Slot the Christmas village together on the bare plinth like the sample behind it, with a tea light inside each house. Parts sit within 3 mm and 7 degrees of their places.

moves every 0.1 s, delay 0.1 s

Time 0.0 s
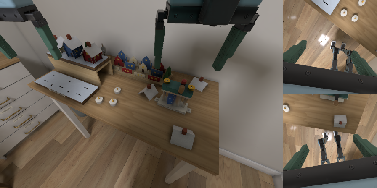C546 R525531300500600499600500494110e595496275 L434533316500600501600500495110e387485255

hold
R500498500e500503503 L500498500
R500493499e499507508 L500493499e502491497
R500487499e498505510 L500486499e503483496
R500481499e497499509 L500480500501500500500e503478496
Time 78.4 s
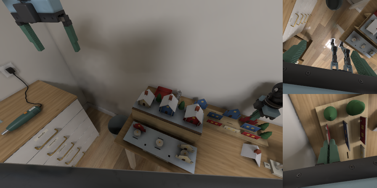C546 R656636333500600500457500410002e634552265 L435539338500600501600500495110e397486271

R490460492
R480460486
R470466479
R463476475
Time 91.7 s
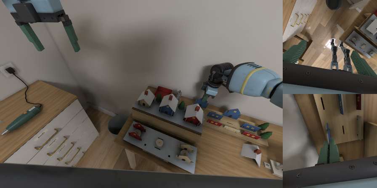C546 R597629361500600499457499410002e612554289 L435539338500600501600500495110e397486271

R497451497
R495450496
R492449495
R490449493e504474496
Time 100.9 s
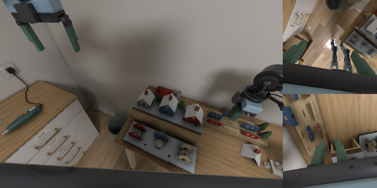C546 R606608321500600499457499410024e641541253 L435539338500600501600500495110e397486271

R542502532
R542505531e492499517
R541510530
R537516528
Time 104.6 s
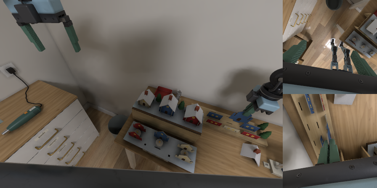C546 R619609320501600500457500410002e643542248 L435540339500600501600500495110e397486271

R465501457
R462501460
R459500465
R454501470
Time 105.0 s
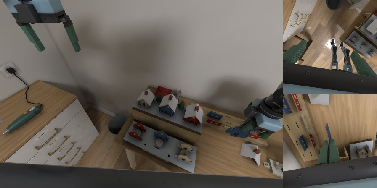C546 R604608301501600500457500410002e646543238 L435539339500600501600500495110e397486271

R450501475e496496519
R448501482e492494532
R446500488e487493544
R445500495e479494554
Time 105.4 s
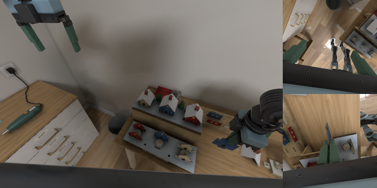C546 R583608290501600500457500410002e644542245 L435539338500600501600500495110e397486271

R445500501e472494558
R445500505e465495558
R445501508e459497556
R446503510e454500552
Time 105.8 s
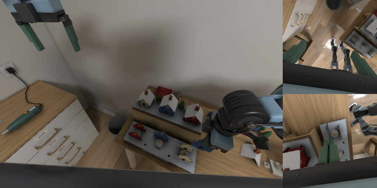C546 R560608290501600500457500410002e632539270 L435539338500600501600500495110e397486271

R446505510500500501500e453502545
R447512509e451507540
R450517510e452511533
R458527508500500501500e458518525
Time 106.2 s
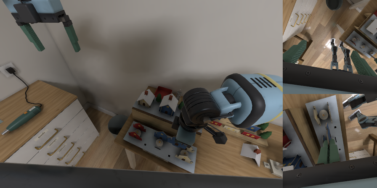C546 R536611294501600500457500410002e611540290 L435539338500600501600500495110e397486271

R467533507
R481532504
R493524502
R499514500
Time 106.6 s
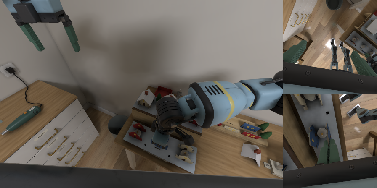C546 R522623297501600499457500410002e596549298 L435539338500600501600500495110e397486271

hold
hold
hold
R501501501
R502503502
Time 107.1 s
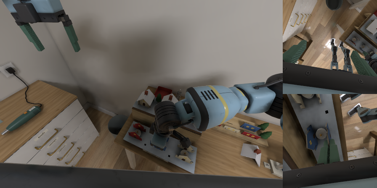C546 R521627297500600500457500410002e595551298 L435539338500600501600500495110e397486271

R502504502499500499500
R501505501
R500505501
R500505500
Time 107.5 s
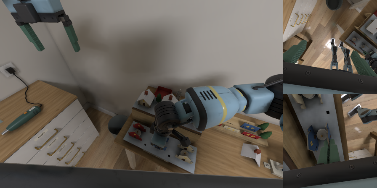C546 R522629297501600499457499410002e595552298 L435539338500600501600500495110e397486271

R500505500
R500506500
R500506500
R500500500
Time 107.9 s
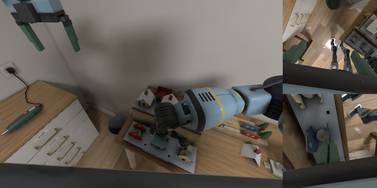C546 R522630298501600499457500410002e595553298 L435539338500600501600500495110e397486271

hold
hold
hold
hold
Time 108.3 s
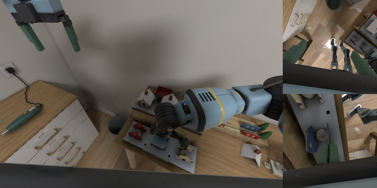C546 R522630297501600499457499410002e595553298 L435539338500600501600500495110e397486271

hold
hold
R501501500
hold
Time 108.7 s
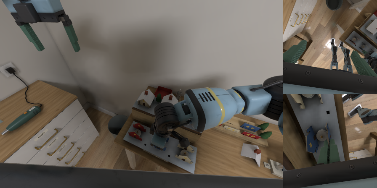C546 R522630298501600499457500410002e595553298 L435539338500600501600500495110e397486271

R501500501
R501500501
R502500501
R502500501501500500500
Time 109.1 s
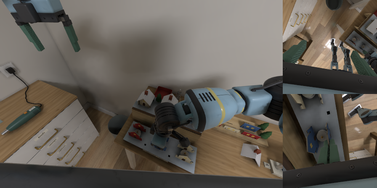C546 R522631298501600499457499410002e595553298 L435539338500600501600500495110e397486271

R502500502
R501502501
R500503501
R499503500
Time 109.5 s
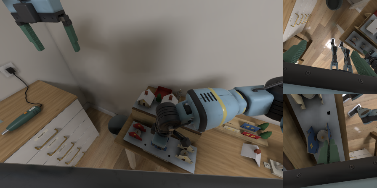C546 R523631298500600499457499410002e596553298 L435539338500600501600500495110e397486271

R499504500
R500505500
R500504500
R500503500
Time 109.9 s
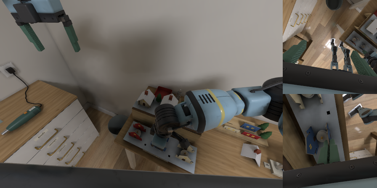C546 R522632298501600499457500410002e595554298 L435539338500600501600500495110e397486271

R500503500
hold
hold
hold
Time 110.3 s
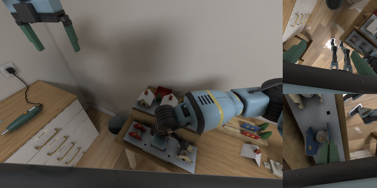C546 R522633298501600499457500410002e595555298 L435539338500600501600500495110e397486271

R500501500500500500518
hold
hold
hold
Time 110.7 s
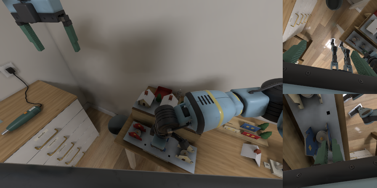C546 R522633298501600499457500410019e595555298 L435539338500600501600500495110e397486271

R500498500
R500491500
R501482500
R506470499
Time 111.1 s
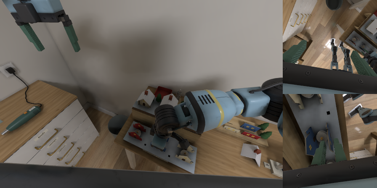C546 R522632298501600499457500410020e595554298 L435539338500600501600500495110e397486271

R514462497500500500504
R528467495
R543478494e542481477
R552487492
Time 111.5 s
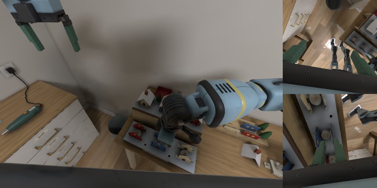C546 R529618296501600500457500410020e604546295 L435539338500600501600500495110e397486271

R554493492
R554497493
R553499496500500499500
R552500502e535497454
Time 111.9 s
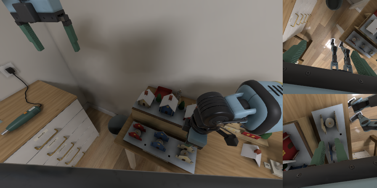C546 R552614293500600500457500410024e625542278 L435539338500600501600500495110e396486271

R553500510e530497455
R551500518e522499462
R548501525e514501472
R543499533
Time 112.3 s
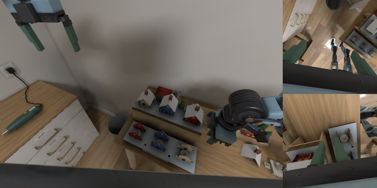C546 R574614296500600499457499410024e638542259 L435539338500600501600500495110e396486271

R539500537
R536502539
R533503542
R530510541
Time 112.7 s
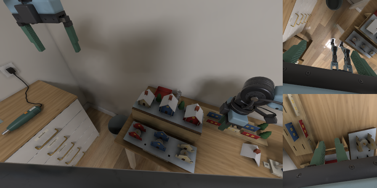C546 R592614312500600499457499410024e640542256 L435540339500600501600500495110e397486271

R528519539
R522531530e490507519
R515538521
R508535512
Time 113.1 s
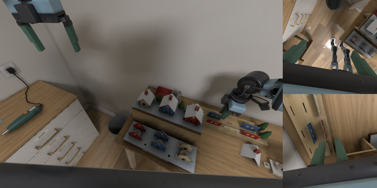C546 R604622328500600499457499410024e636545263 L435539338500600501600500495110e397486271

R503526505
R501514501
R500505500501500500500
hold
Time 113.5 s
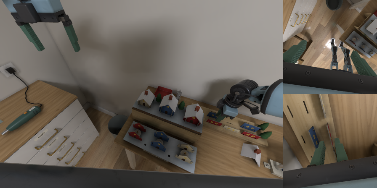C546 R606634331500600499457499410024e634549267 L435539338500600501600500495110e397486271

hold
R500506499
R500513498
R500518498
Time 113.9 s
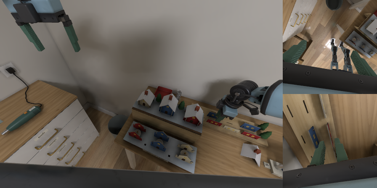C546 R606635331500600500457500410024e634549267 L435539338500600501600500495110e397486271

R500520499
R500518500
R500514500
R500508500
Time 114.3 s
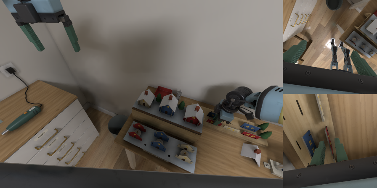C546 R606643331500600500457500410024e632553268 L435539338500600501600500495110e397486271

hold
hold
R500500500500500500476
hold
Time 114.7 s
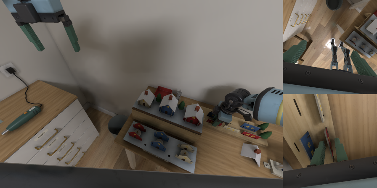C546 R606645331500600500457500410024e632554269 L435539338500600501600500495110e397486271

hold
hold
hold
hold
R500491500
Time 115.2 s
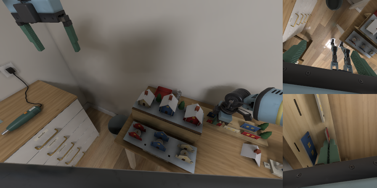C546 R606645331500600500457500410002e632554269 L435539338500600501600500495110e397486271

R500480500500499500500
R499466498500495500500
R497456495500490500500e508480490
R493452490500487500500e509478487
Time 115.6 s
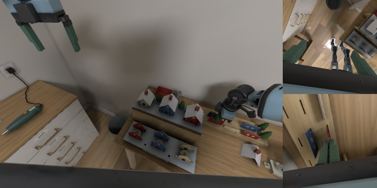C546 R606637330500600500460500408002e634550266 L435539338500600501600500495110e397486271

R489453484499485500500
R483459476499485500500
R478467469500485500500
R473477463500485500500
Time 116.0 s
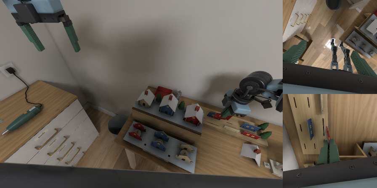C546 R601617324500600500481500402002e638542259 L435539338500600501600500495110e397486271

R470486459499486500500
R468493459499486500500
R465498461499485500500
R459500468499485501500e495497511
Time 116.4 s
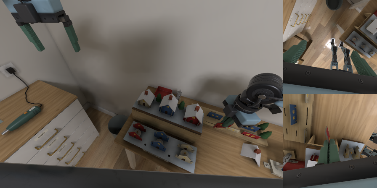C546 R589609307501600500503500400002e641541253 L435539338500600501600500495110e397486271

R454501476500485501500e489494524
R449500486500485500500
R446500494499485500500
R446500502499486501500
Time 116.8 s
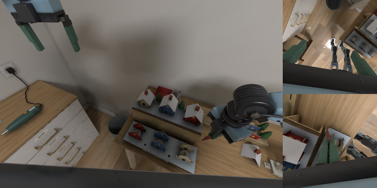C546 R569609296500600500526500403002e636539262 L435539338500600501600500495110e396486271

R448500507500486501500
R449500512500485501500e458496543
R449500516500485501500
R449500518501485500500
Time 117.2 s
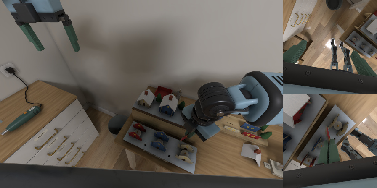C546 R546609298500600499546499411002e620538283 L435539338500600501600500495110e397486271

R449500518501485500500
R450500518500485501500
R450500519500486501500e452500522
R451502519500486500500
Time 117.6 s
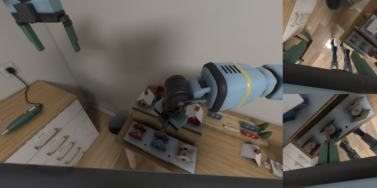C546 R524609307500600500565500424002e599539297 L435539338500600501600500495110e397486271

R451505518501485500500
R452511517501485501500
R454518517501485501500
R462526515501486500500
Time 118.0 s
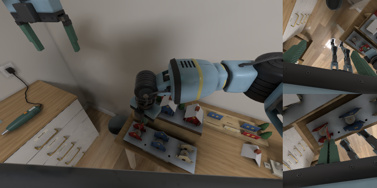C546 R503612314500600500580500440002e577541304 L435539338500600501600500495110e397486271

R471533511500487500500
R484531507500491501500
R494524503501495501500
R499513501
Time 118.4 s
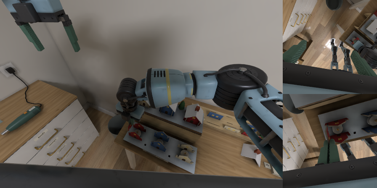C546 R490624319500600499590500456002e563550304 L435539338500600501600500495110e397486271

hold
hold
hold
R501501500
R501504500500500499500
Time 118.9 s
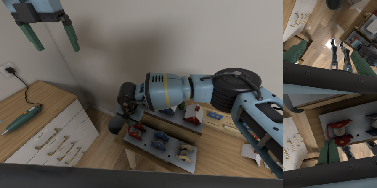C546 R489627320499600500591501458002e562552304 L435539338500600501600500495110e397486271

R502506500
R501506500499501499500
R501505500
R501505499500500499500
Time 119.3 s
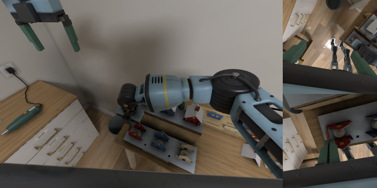C546 R490629320501600500590499457002e561553304 L435539338500600501600500495110e397486271

R501506499
R500506499
R500506500
R501505500
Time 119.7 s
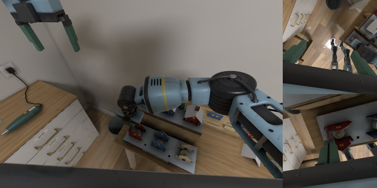C546 R490632319502600500590498457002e561554304 L435539338500600501600500495110e397486271

R501505500
R501506500
R500506500
R500506500
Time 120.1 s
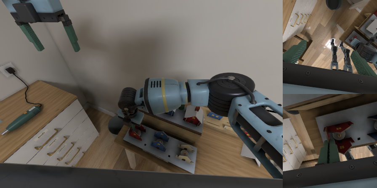C546 R491634319502600500590498457002e561556304 L435539338500600501600500495110e397486271

R500506500
R500506500
R500505500
R500505500
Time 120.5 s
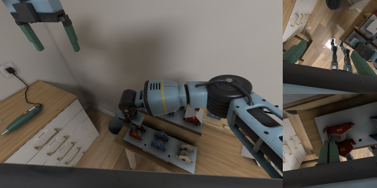C546 R491637319502600500590498457002e561557304 L435539338500600501600500495110e397486271

R500506500
R500506500
R500506500
R500506500
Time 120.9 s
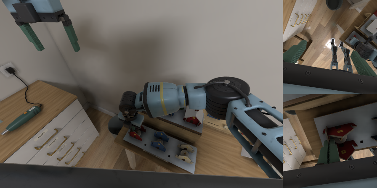C546 R491639319502600500590498457002e560558303 L435539338500600501600500495110e397486271

R500506500
R500505500
hold
hold
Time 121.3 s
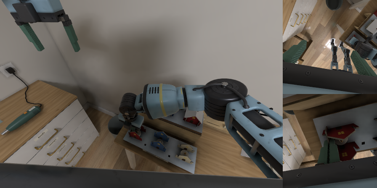C546 R491641319502600499590498457002e560560303 L435539338500600501600500495110e397486271

hold
hold
hold
hold
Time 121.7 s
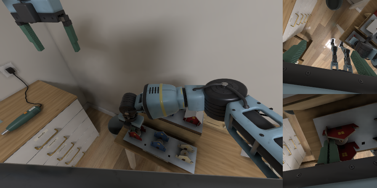C546 R491641319502600499590498457002e560560303 L435539338500600501600500495110e397486271

hold
hold
hold
hold
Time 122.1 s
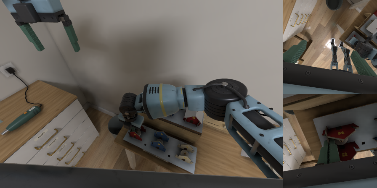C546 R491641319502600499590498457002e560560303 L435539338500600501600500495110e397486271

hold
hold
hold
hold
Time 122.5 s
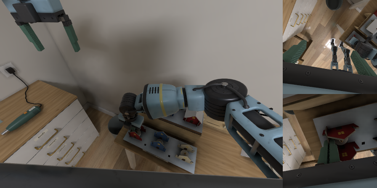C546 R491641319501600499590498457002e560560303 L435539338500600501600500495110e397486271

hold
hold
hold
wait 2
R500500500
